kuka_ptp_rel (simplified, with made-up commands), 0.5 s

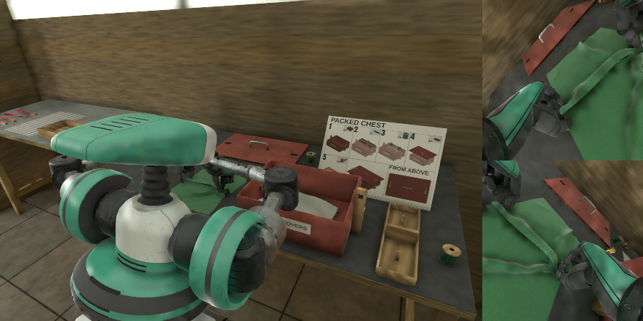R joints 103 -1 -93 78 54 -77 77, 562 157 823, -2 -1 -100, 99 14 -2, 0, tips 16 42 123, 16 59 124, 6 44 65, -10 42 58, -22 41 52. L joints 98 77 -88 101 79 -50 14, 583 361 816, -1 1 -100, -97 22 1, 17, tips 15 -25 124, 15 -72 126, 6 -43 74, -10 -40 66, -22 -39 60. Torso joints 145. Base. Camera -276 -453 1499, 76 46 -47, 49 -87 -6

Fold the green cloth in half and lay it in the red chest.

R: PTP_REL {A1 0.00, A2 0.05, A3 0.00, A4 0.07, A5 -0.01, A6 0.00, A7 0.03}
L: PTP_REL {A1 -0.30, A2 1.74, A3 0.18, A4 2.37, A5 -0.03, A6 -0.06, A7 0.80}
L: GRIP(0.0)
L: SET_thumb({thumb_x 0.8, thumb_y -18.2, thumb_z -3.1})
L: SET_index({index_x 2.2, index_y 18.4, index_z -2.9})
L: SET_middle({middle_x 0.9, middle_y 0.0, middle_z -5.4})
L: SET_ring({ring_x 0.1, ring_y -0.2, ring_z -4.8})
L: SET_little({little_x 1.5, little_y -0.1, little_z -3.8})
